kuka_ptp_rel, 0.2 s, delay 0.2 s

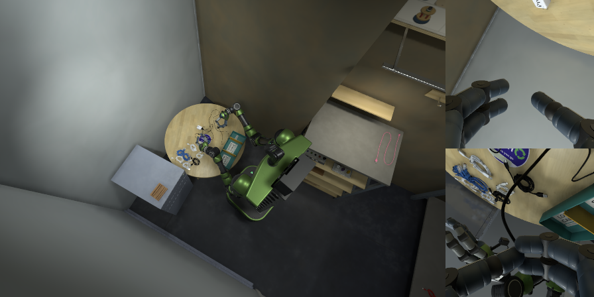R joints 12 28 88 81 -89 156, 607 -117 204, -20 78 -59, -67 -55 -50, 0, tips 0 -4 129, 12 4 130, -12 4 130. L joints -17 5 117 -30 -65 -51, 664 71 209, 87 -44 -22, 33 85 -42, 23, tips 0 21 145, 12 -20 147, -12 -20 146. Torso joints 282. Base. Camera -14 525 1984, 24 -27 -93, -73 -69 1

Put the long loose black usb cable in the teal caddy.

L: PTP_REL {A1 -1.82, A2 -0.16, A3 -0.72, A4 -3.50, A5 1.93, A6 -4.98}
